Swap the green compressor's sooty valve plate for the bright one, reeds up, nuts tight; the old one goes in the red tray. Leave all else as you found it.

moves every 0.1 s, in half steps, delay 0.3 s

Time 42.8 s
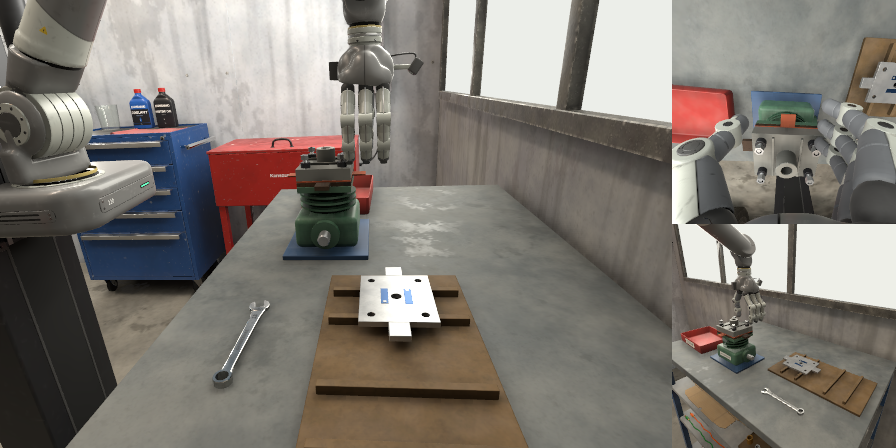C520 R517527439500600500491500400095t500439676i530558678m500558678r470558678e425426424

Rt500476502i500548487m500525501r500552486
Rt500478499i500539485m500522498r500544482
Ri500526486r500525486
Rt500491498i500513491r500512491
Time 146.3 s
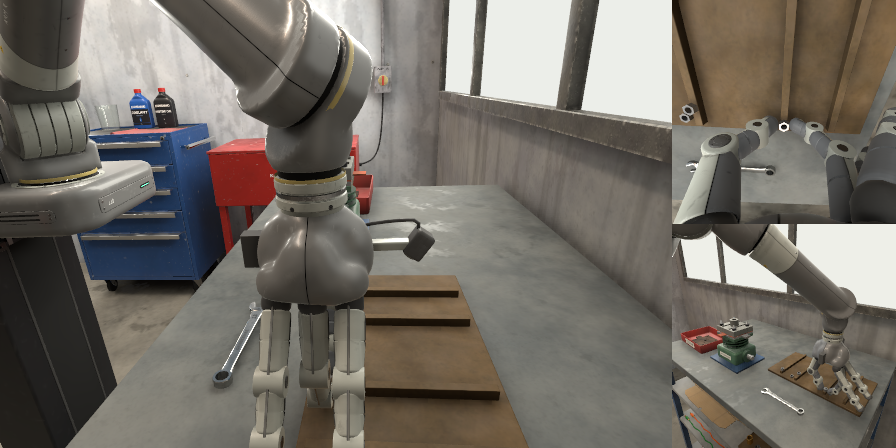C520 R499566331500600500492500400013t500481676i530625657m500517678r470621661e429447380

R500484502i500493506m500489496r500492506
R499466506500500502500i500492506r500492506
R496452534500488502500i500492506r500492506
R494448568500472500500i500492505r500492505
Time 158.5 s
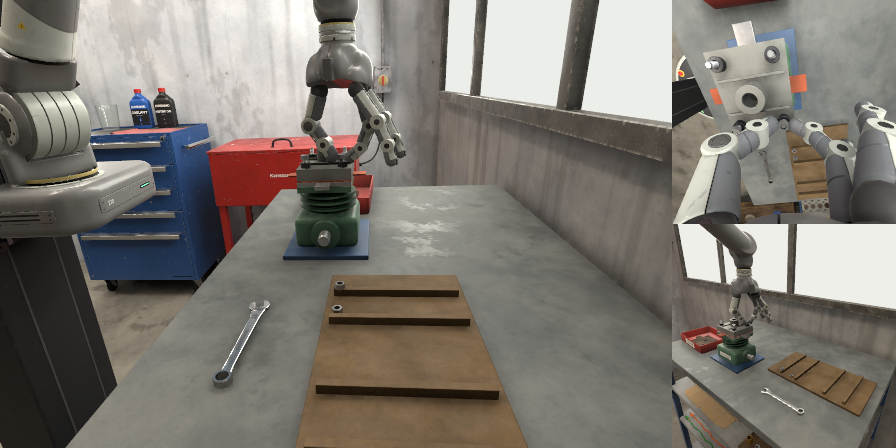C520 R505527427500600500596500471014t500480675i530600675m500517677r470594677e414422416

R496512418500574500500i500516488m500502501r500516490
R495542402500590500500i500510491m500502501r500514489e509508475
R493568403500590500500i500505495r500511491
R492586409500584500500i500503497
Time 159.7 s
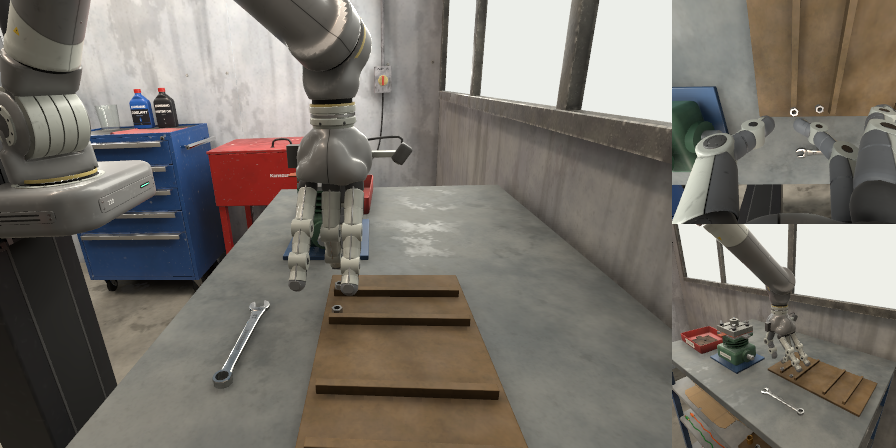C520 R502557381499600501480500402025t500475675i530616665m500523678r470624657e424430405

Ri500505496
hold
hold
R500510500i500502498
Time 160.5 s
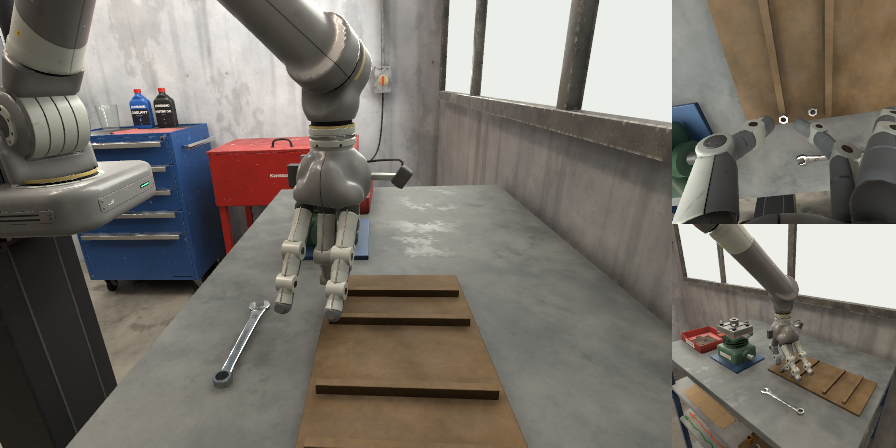C520 R502562378500600500471500404025t500475675i530623659m500523678r470625657e427433403

hold
hold
hold
Rt500503501i500502498m500496500
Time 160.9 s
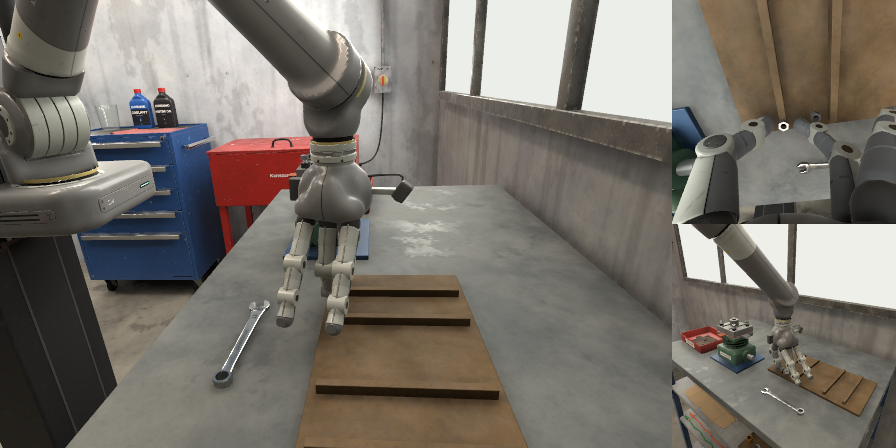C520 R502566378500600500471500404025t500475675i530622659m500523678r470625657e429435401

Rt500509501m500495500
Rt500504500m500495500
Rt500506500m500495500
Rm500495500
Rt500504499m500496498r500499501
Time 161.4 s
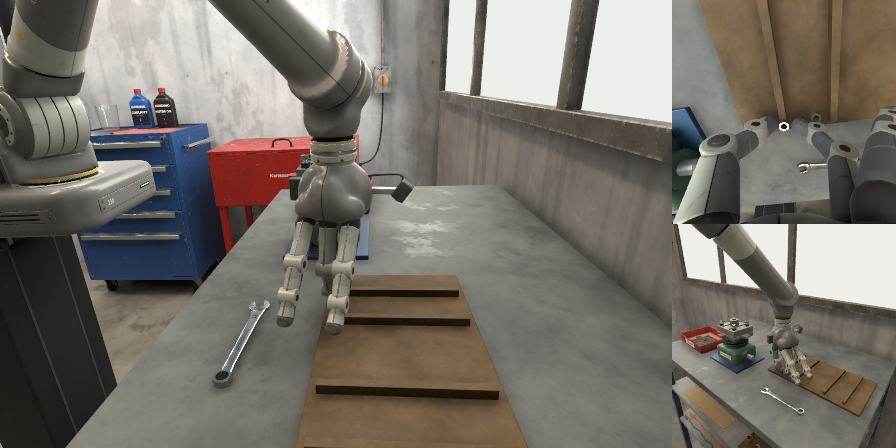C520 R502566378500600500471500404017t500479676i530622660m500520678r470625657e429435401

Rt500506498i500499500m500492497r500495505
Rt500508496i500495504m500489495r500493506
R500498500t500508497i500493506r500493506
R500482502i500494504m500489496r500492506
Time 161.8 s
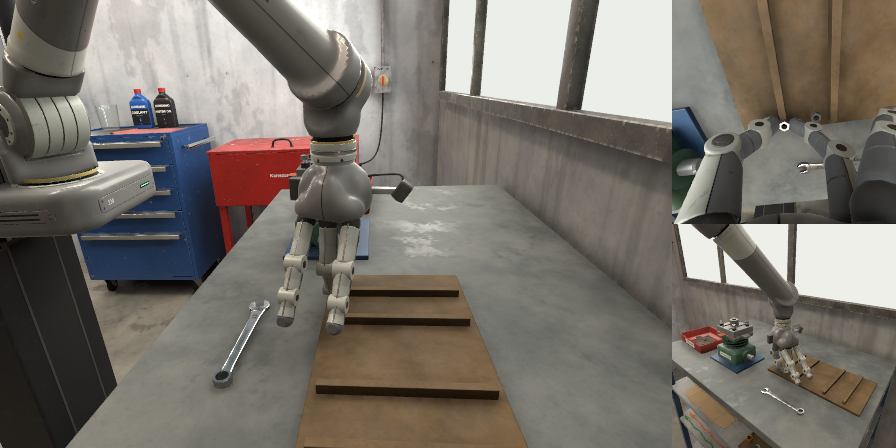C520 R502566378500600500471500404010t500483676i530621660m500516678r470624657e429435401

R501464506500496500500i500496503r500492506
R502444525500484500500i500496503r500492506
R504426543500472500500i500494504r500492505
R505416564500460500500i500497502r500492505
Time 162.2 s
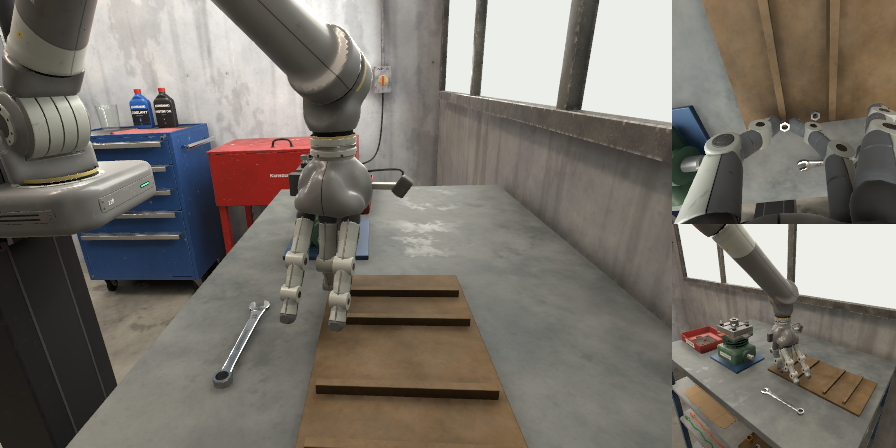C520 R502563379500600500471500404008t500484675i530611668m500515677r470615665e428434402

R503416572500454500500
R505414576502452500500i500499500r500494503
R507414576502450502500
R506414578500450502500i500498501r500496502
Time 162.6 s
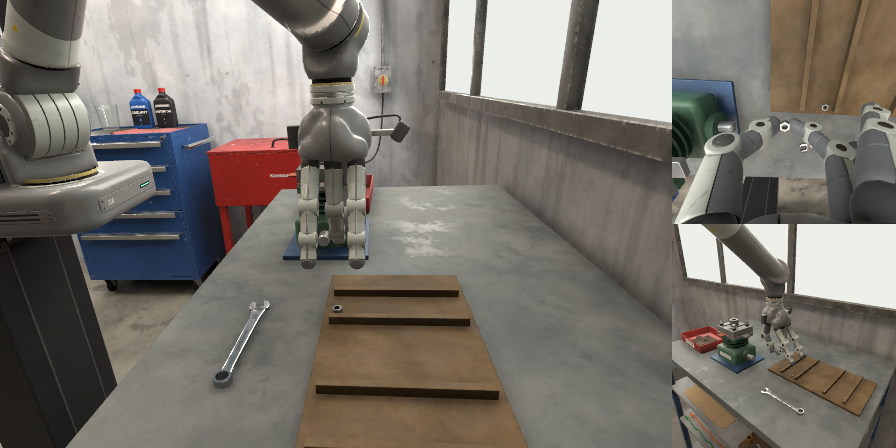C520 R503546390501600500496500400008t500484675i530607671m500515678r470605671e421427407

R506420580500448502500i500495502r500496502
R506440592502442500500
R508462603502436500500i500495502r500497501
R508480611500430502500i500494503r500498501
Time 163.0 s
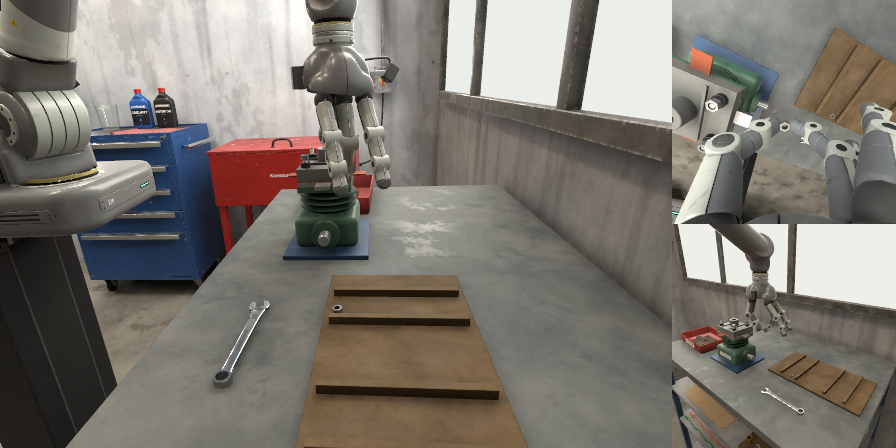C520 R504527407500600499534499406008t500484675i530605672m500515678r470600674e413421414

R508492613500428502500i500494503r500498501e517508509
R509508607502432500500
R508518593502440500500
R504522566500458500500
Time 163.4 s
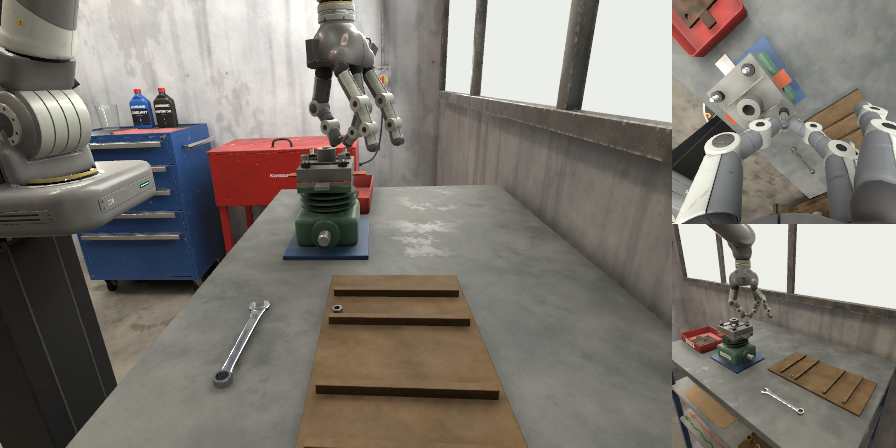C520 R506520431500600499576500435008t500484675i530598675m500515678r470596676e412420420

R502520535500478500500
R500512512502492500500
hold
hold
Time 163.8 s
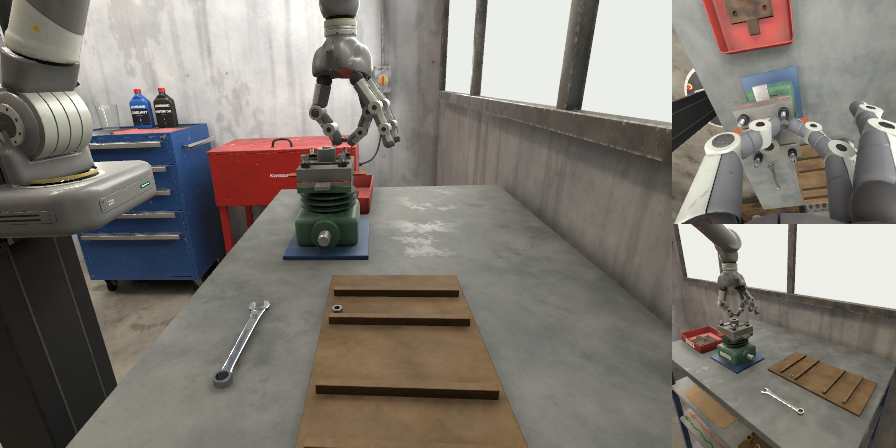C520 R507523449500600499595500470008t500484675i530594677m500515678r470595676e417422422

R501502496
R499504494
R499506496
R500508500
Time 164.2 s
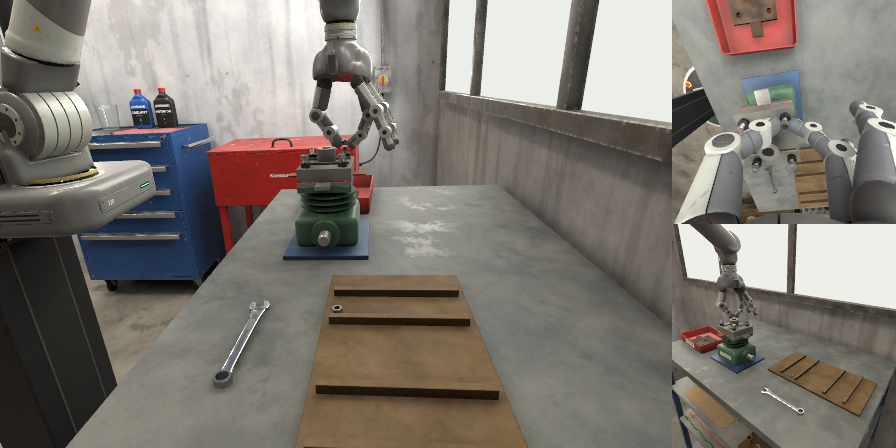C520 R507524449500600500596500472008t500484675i530594677m500515678r470595676e418423422

R500510500
R500508500
R500504500
hold
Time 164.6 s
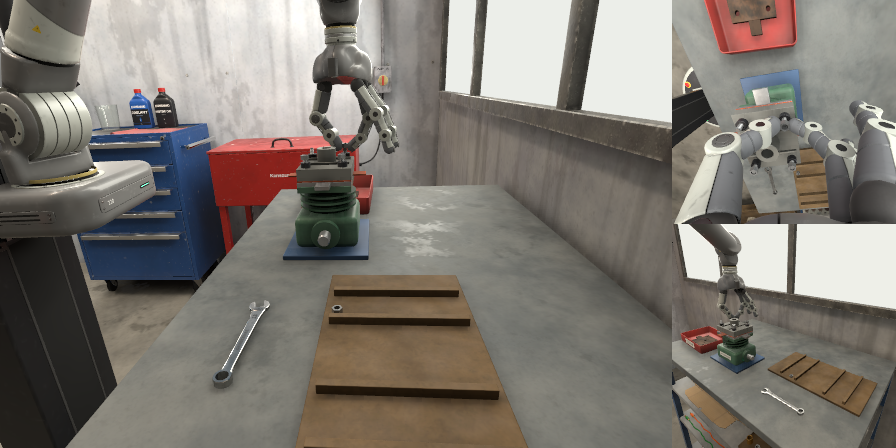C520 R507526449500600500596500471008t500484675i530594677m500515678r470595676e418423421

hold
R500502500500498500500t500505498m500492497
R500504500t500502499m500497499
Rt500499500m500501500
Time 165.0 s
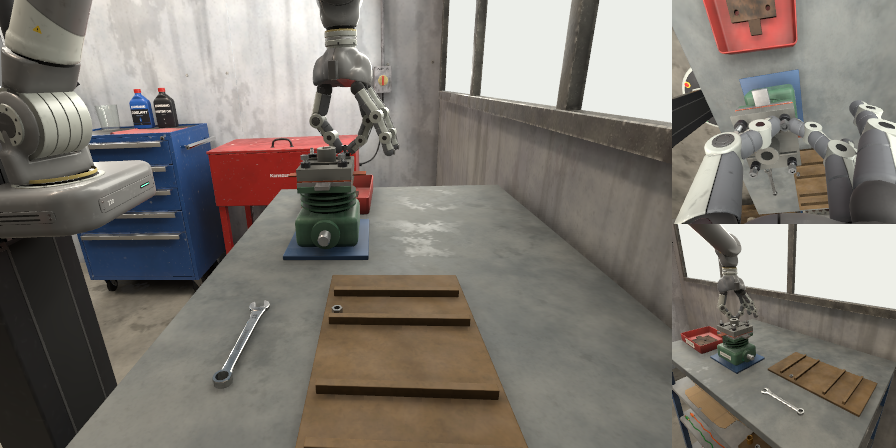C520 R507527449500600500596500471008t500484675i530594677m500515678r470595676e419423421

R500498500500502500500t500498500m500502500
R500484500t500497500m500503500
R500470500t500496500m500504500
R500462500t500490500i500515492m500509500r500514492
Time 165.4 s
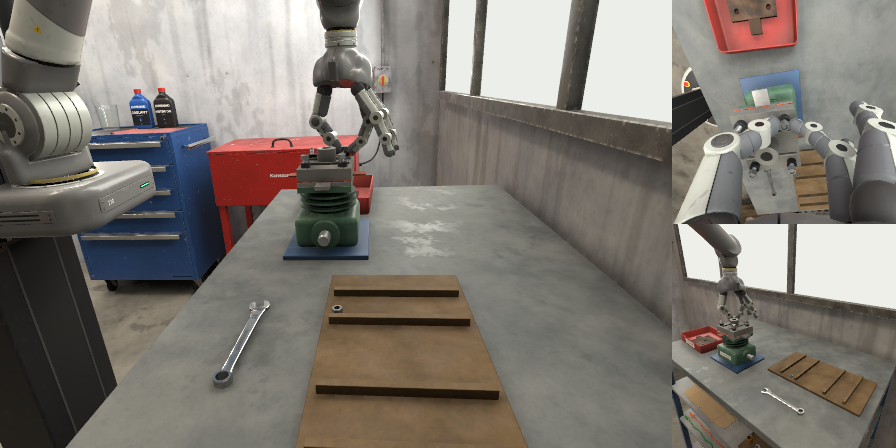C520 R507527449500600500596500472011t500482676i530594677m500516678r470595676e419423421

R500462500i500517491r500520488
R500478500t500493500i500517490r500520487
Ri500515489r500515489
R500500498i500513490r500511492
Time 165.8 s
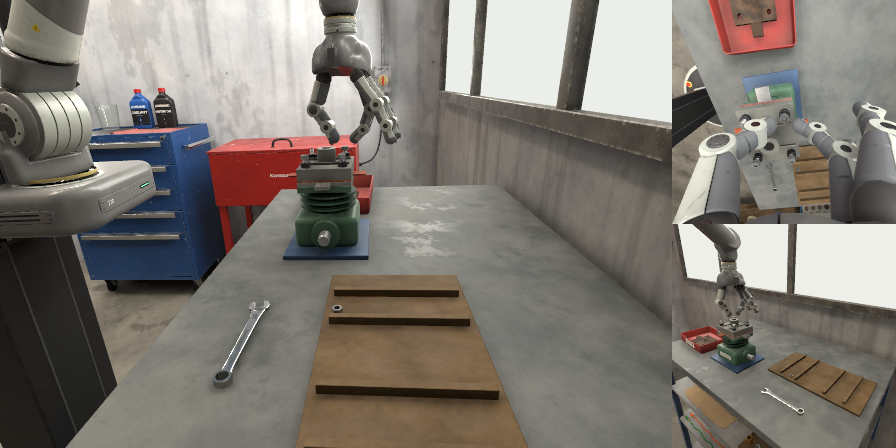C520 R507520449500600500596500471024t500476676i530602673m500523678r470602673e417422422

Ri500510492
Rr500503497
Rr500501499
Rt500497501m500504501
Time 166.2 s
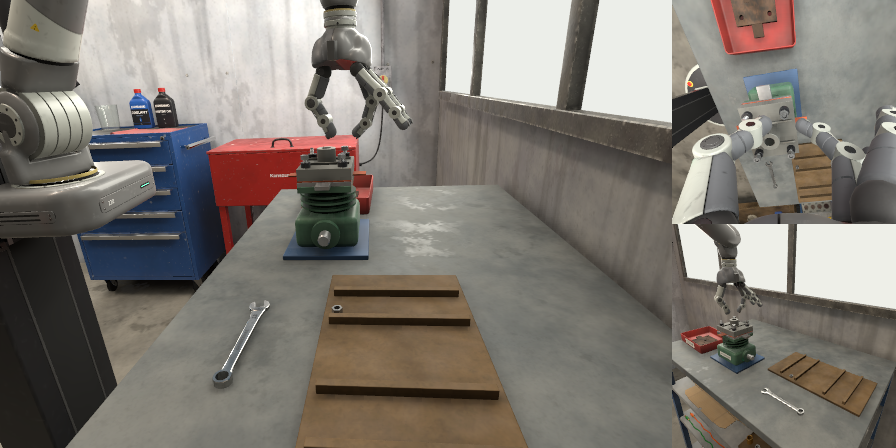C520 R507519449500600500596500471032t500471676i530621660m500526678r470623659e416422422

Rt500481506m500519505
Rt500459506m500541505
Rt500444500m500548501
Rt500454495m500544495
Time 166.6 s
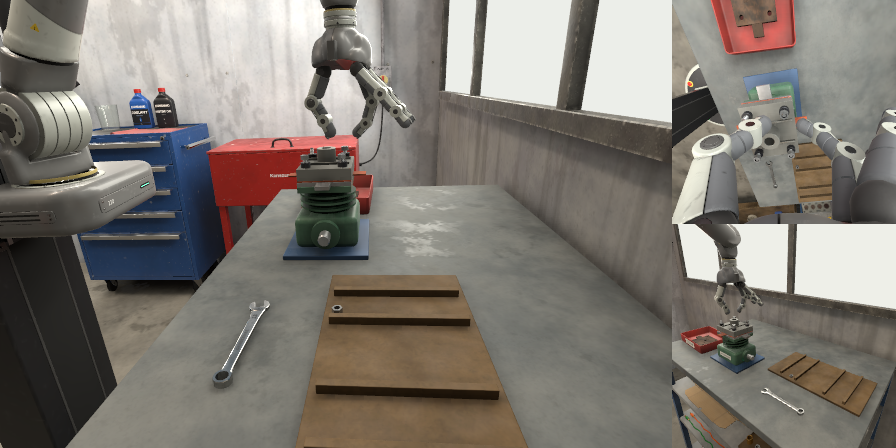C520 R507519449500600500596500471033t500471676i530624657m500527678r470624657e416422422

hold
Rt500487495
hold
hold
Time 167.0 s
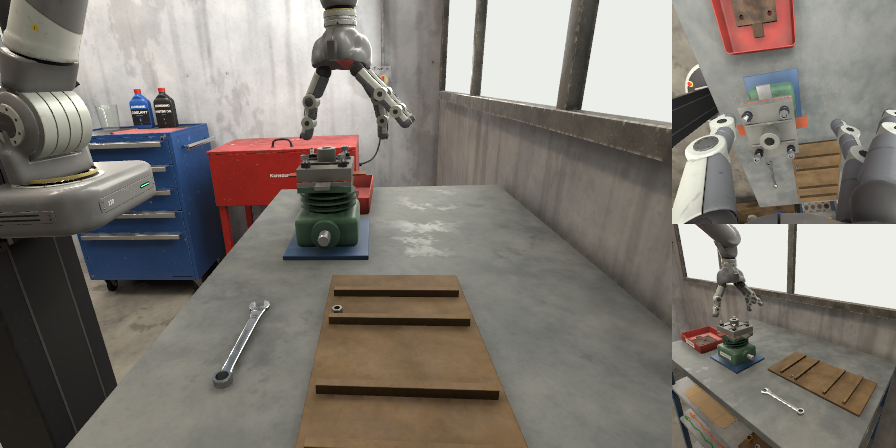C520 R507519449500600500596500471145t500415679i530624657m500583680r470625657e416422422

R497502481500496500500t500507499m500492500
R497502459500490500500t500511500m500488500
R496502442500488500500t500511499m500489499
R496504432500486500500t500509499m500490499
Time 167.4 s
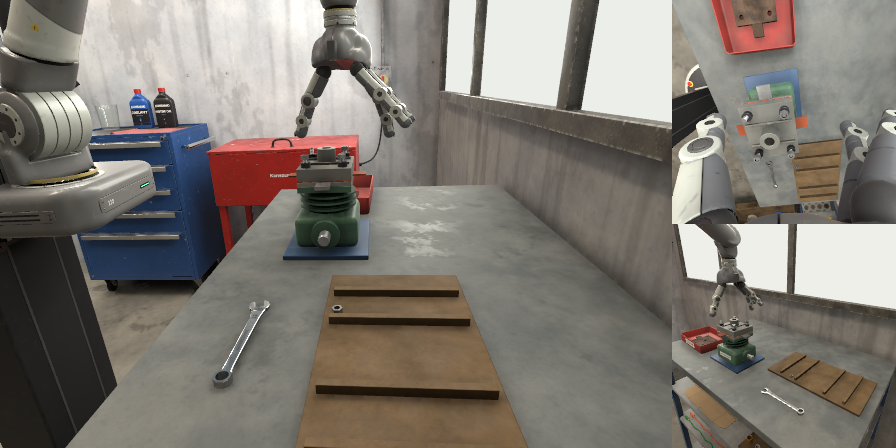C520 R507519448500600500596500472152t500408676i530624657m500590678r470625657e416422422

R494504430500486500500t500507499m500489499
R494504430500486500500t500507500m500488500
R494508432500486500500t500507500m500487500
R494514432500486500500t500507500m500487500
